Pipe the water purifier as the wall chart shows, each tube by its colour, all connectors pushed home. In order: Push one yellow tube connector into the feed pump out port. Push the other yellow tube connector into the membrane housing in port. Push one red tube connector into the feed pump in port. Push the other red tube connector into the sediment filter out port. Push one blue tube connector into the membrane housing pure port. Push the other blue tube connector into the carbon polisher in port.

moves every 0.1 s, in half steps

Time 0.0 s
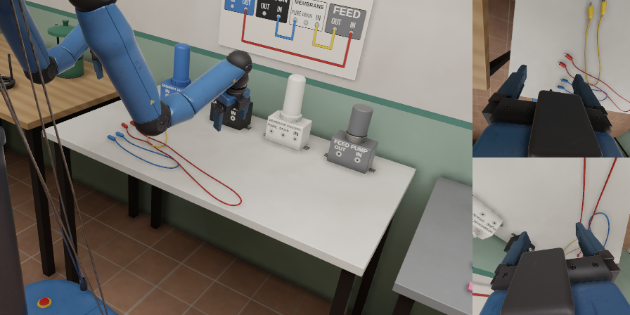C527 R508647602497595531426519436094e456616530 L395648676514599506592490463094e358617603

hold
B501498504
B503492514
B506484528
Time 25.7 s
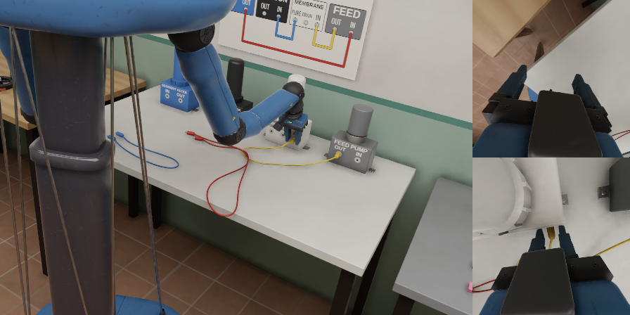C527 R570679646519592533586500450031e507637567 L355671660508599512598490519094e363641579

R487470490500496500500
R462462482499478496500
R438458478499460493500
R421466484498450491500
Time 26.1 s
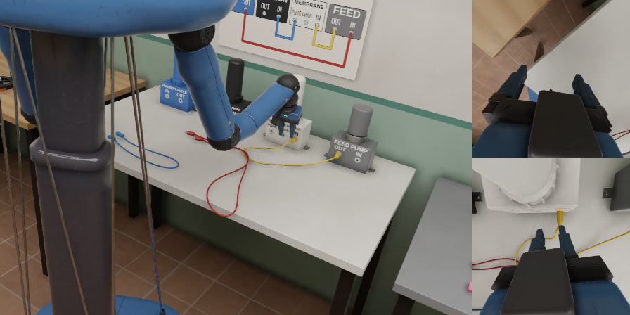C527 R560670642516592536595496468031e503640563 L355671660508599512598490519094e363641579

R411478492497444493500
R408488500495442494500
R408492504495442494500
R408494507495442494500
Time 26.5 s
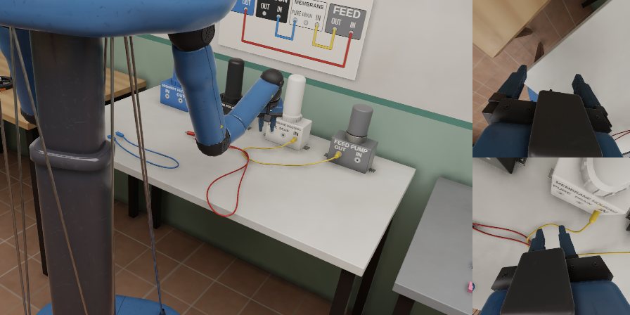C527 R540667642505593538599490511031e496643559 L355671660508599512598490519094e363641579

R408496510495444494500
R406498511495444497500
R409498511494442499500
R411498510494442502500
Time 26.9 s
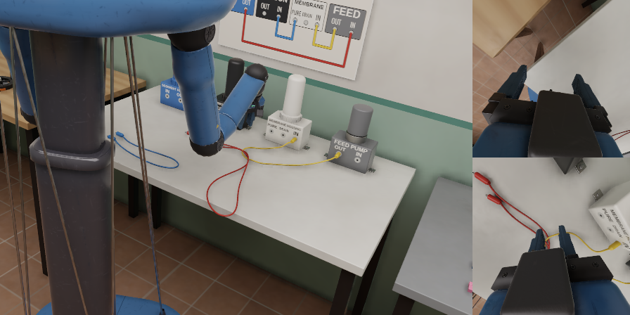C527 R520667645492594533584489553031e491643560 L355671660508599512598490519094e363641579

R410500513494444502500
R412504512495444504500
R413506510495444507500
R415514509495444509500
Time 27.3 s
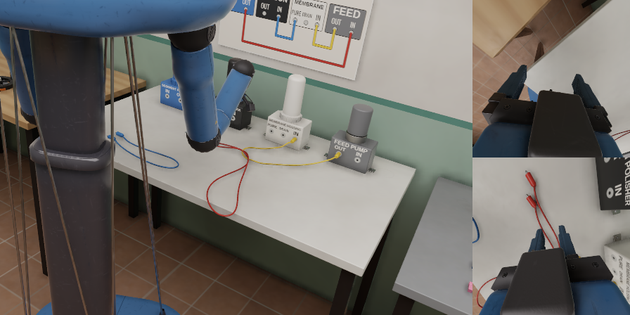C527 R503668647479595524559493580031e489643564 L355671660508599512598490519094e363641579

R419522511494444512500
R432532508496450514500
R448540506498460514500
R468536502499476508500
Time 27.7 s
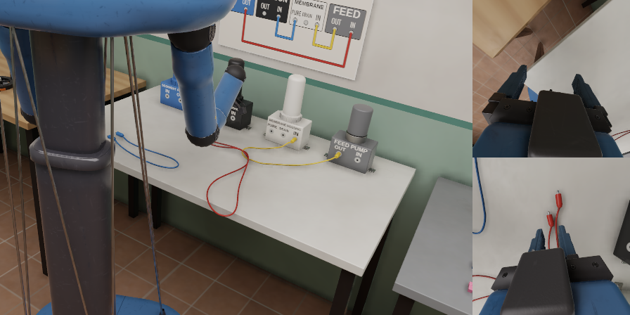C527 R487676649462592509523500597031e487641569 L355672660508599512598490519094e363641579

R483526501
R493512501
R499504498
hold
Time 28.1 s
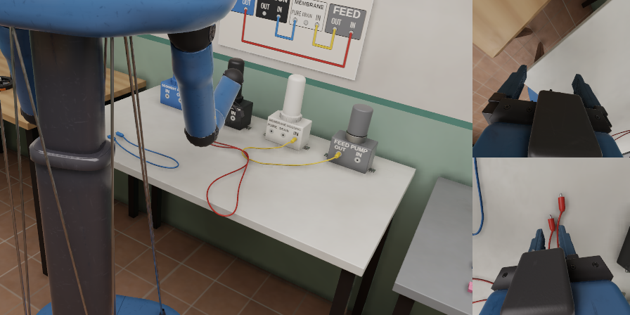C527 R485678649462592508522500598031e487641569 L355671660508599512598490519094e363641579

hold
R501510502500498500507
R497524503500494500500
R493534503500492500500
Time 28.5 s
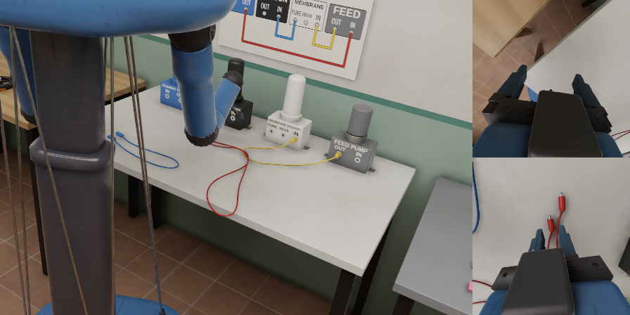C527 R485682649462592507519500598031e487641569 L355671660508599512598490519094e363641579

R488540502500492500500
R488532502
R493518501
R497508500
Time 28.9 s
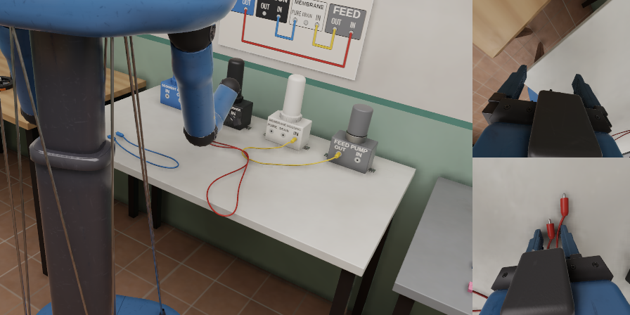C527 R483688650462592506516501599038e486641569 L355671660508599512598490519094e363641579

hold
hold
R500498500
hold
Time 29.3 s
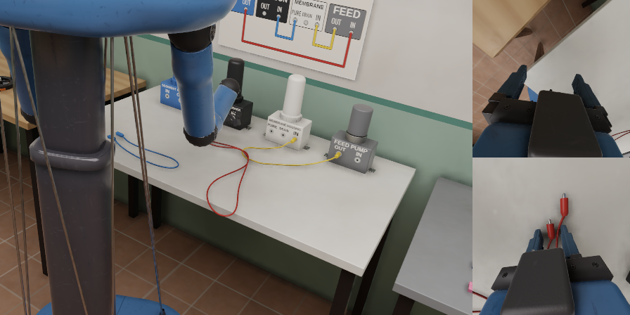C527 R483688650462592506516500599038e486641569 L355671660508599512598490519094e363641579

hold
R500500500501500502462
hold
hold
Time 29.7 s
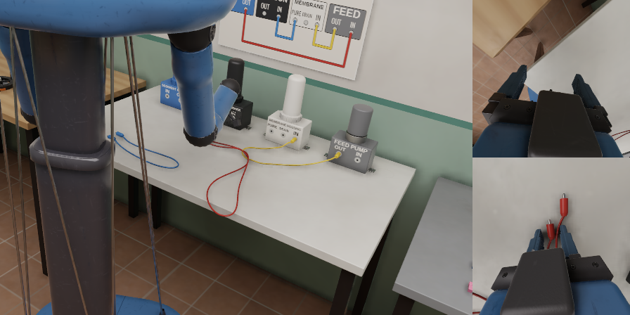C527 R483688650461592506516500599028e486641569 L355671660508599512598490519094e363641579

hold
hold
hold
hold
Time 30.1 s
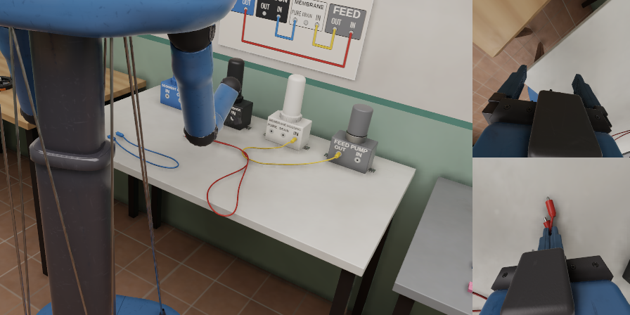C527 R483686650461592507516499599005e486641569 L355671660508599513598489519094e363641579

hold
R497508497
R497502497
R497492500499498498500
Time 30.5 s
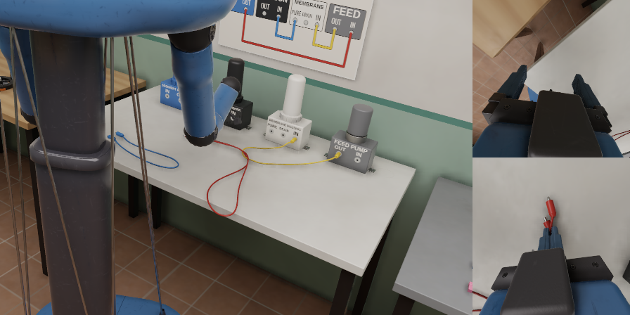C527 R483686650461592507516500599005e486641569 L355672660508599512598490519094e363641579

R498482501
R500476503
R500476503
R500482503
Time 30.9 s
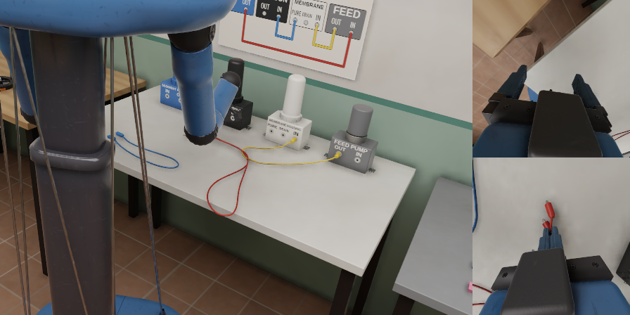C527 R483682650461592506516500599005e486640570 L355671660508599512598490519094e363641579

R501488502
R501494502
L500500500
hold
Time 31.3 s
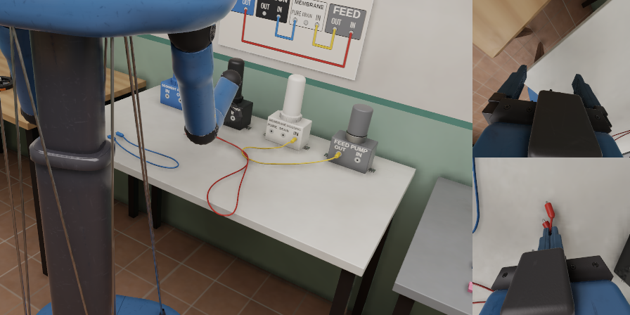C527 R483681651461592506516500599005e486640571 L355672660508599512598490519094e363641579

hold
hold
R500504497
R499510493
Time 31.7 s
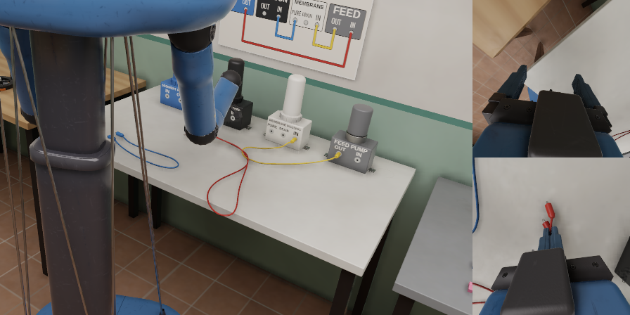C527 R483681650461592506516500599005e486640570 L355672660508599512598490519094e363641579

R497516487
R497518480
R496516475
R496512475
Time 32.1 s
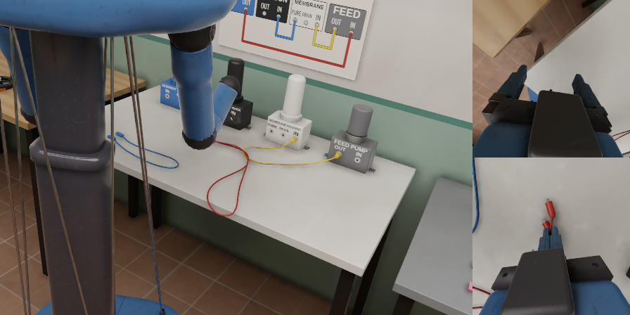C527 R482685646461592506516500599005e485642566 L355671660508599512598490519094e363641579

R498508481
R498504488
hold
hold
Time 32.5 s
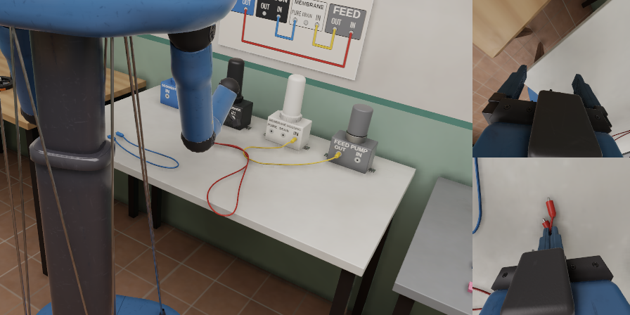C527 R482686644461592506516500599005e485643564 L355671660508599512598490519094e363641579

hold
hold
hold
R499500498500500500527
hold
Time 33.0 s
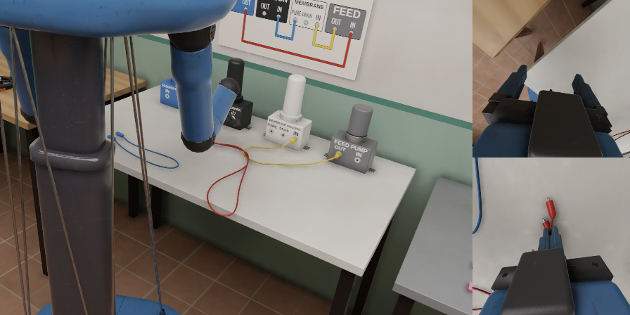C527 R482686644461592506516500599005e485643564 L355671660508599512598490519094e363641579

hold
hold
hold
hold
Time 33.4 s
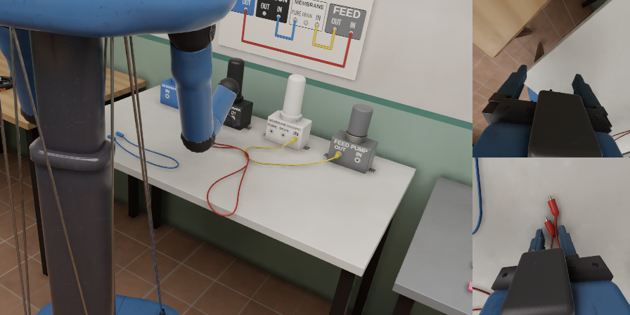C527 R482686644461592506516500599032e485643563 L355672660508599512598490519094e363641579

hold
hold
R500498500
R498488501
R491476505499498498500
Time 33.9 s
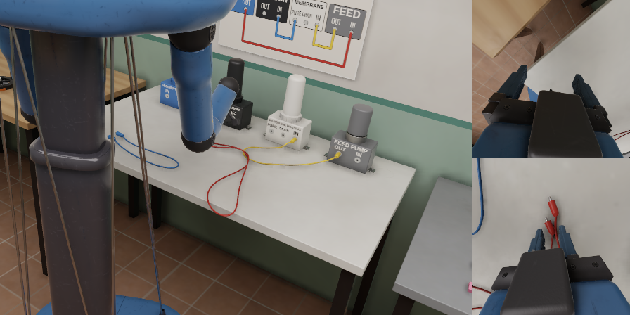C527 R481684644461592506515500599032e485643564 L355671660508599512598490519094e363641579

R478470510499494498500
R471470515500490500500
R476478514500492500500
R485488507500494500500
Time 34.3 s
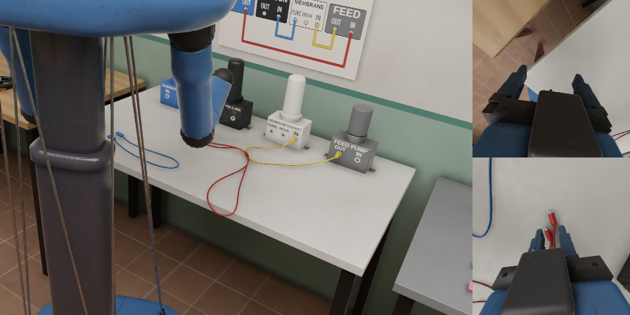C527 R476679647462592504510500600032e484642568 L355672660508599512598490519094e363641579

R493494503
R498498501
hold
hold
R495504504500496500490
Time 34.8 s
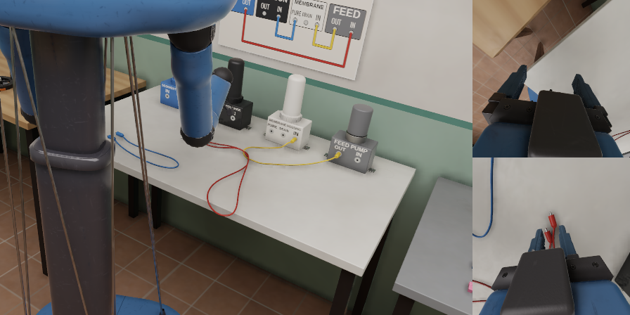C527 R476679647462592503509500600032e484641568 L355671660508599512598490519094e363641579

R489512506500492500500
R485520507500488500500
R482528507500484500500
R482530507500488500500
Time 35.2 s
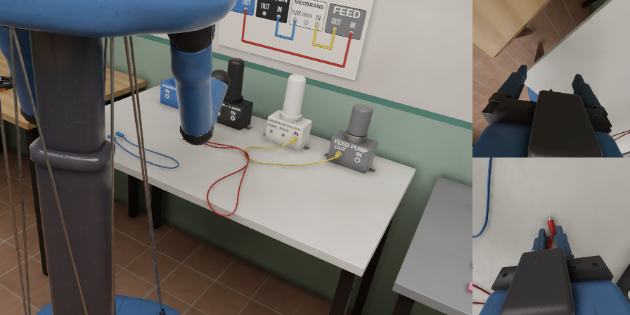C527 R473683649461592500500500600022e483640571 L355671660508599512598490519094e363641579

R484528503
R490522500502498499500
R494514499
R503506500
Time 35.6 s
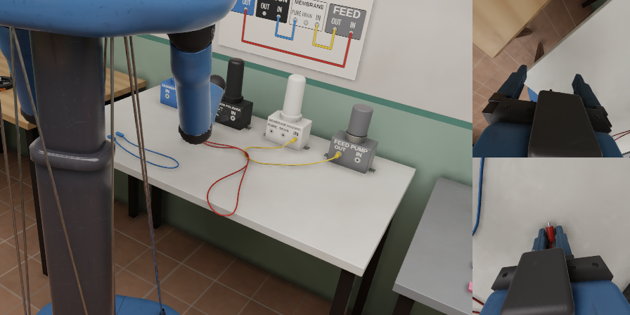C527 R470688649462592499497500600022e482640571 L355672660508599512598490519094e363641579

R510502500
hold
hold
hold
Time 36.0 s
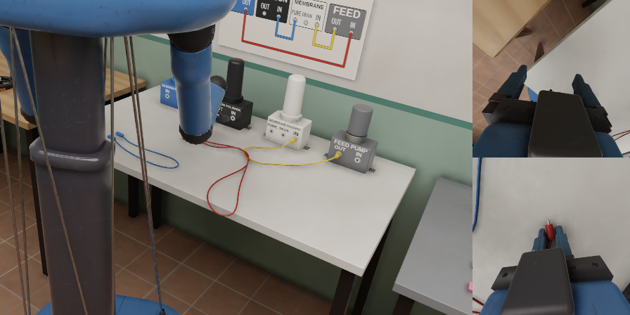C527 R471688649462592499497500600021e482640571 L355672660508599512598490519094e363641579

R500500500500500500479
hold
hold
hold
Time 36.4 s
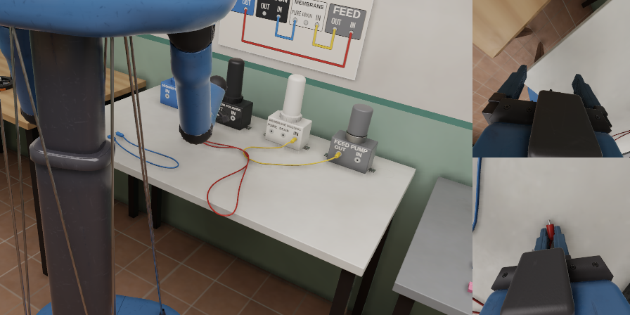C527 R471688649462592499497500600014e482640571 L355672660508599512598490519094e363641579

hold
hold
hold
hold
R503482497
